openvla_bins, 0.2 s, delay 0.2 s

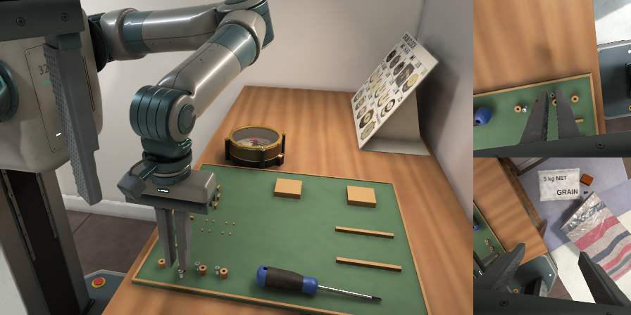R -155 38 266, 0 88 48, -74 32 -59, 92. L -99 169 630, 0 88 48, -97 -12 22, 13. Base. Camera 508, 0 -88 -48

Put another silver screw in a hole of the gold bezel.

128 128 128 128 128 128 183 128 135 132 128 128 128 32 128 128 128
